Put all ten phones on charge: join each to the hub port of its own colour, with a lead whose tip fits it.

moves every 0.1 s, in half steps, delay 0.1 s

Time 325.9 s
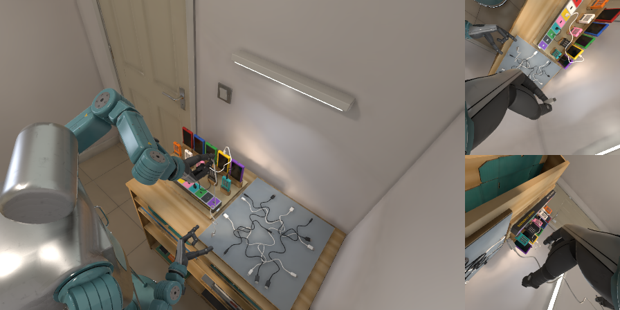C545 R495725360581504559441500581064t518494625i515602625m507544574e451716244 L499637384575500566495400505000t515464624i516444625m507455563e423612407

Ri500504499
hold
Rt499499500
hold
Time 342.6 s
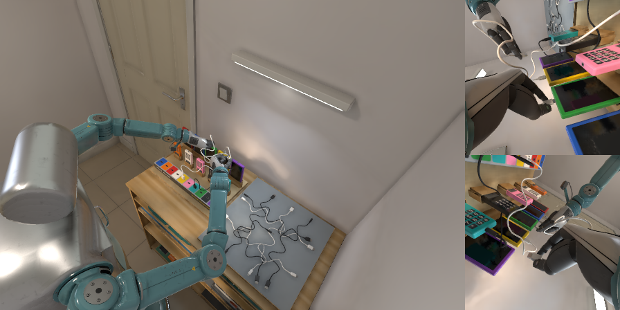C545 R516698444560528575422500563003t514534624i516559626m506545563e501685322 L495709480560549564423513562000t513464623i516444625m507455563e379671451

hold
L502502496497498501500t509476490i505524489
L498500499498490499500
L492502503498488499500
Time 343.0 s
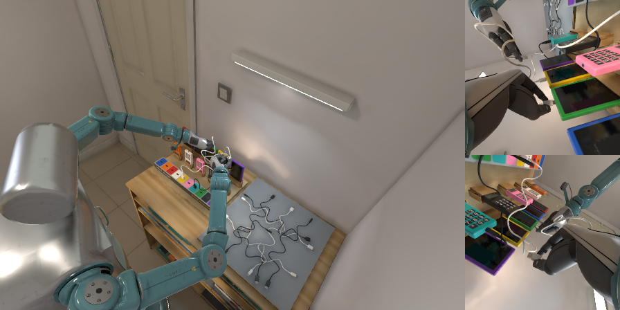C545 R516698444560528575422500563003t514534624i516559626m506545563e501685322 L495709479561549562424513564000t512464623i516444625m507455563e382663452

L496500505499488497500
L498500506499488497500
L496502505499492497500
L497502503
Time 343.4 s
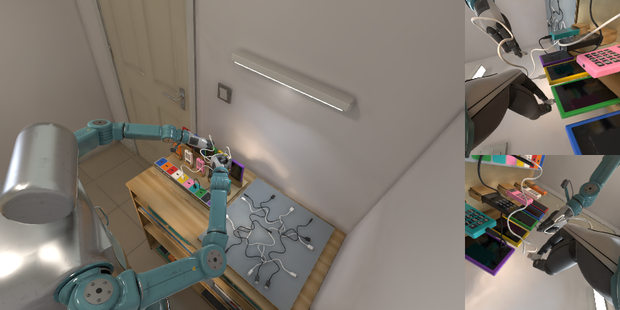C545 R516698444560528575422500563003t514534624i516559626m506545563e501685322 L494709480556549567419515557000t515464624i516444625m507455563e378677450

L499502502500498500500
hold
hold
hold
hold
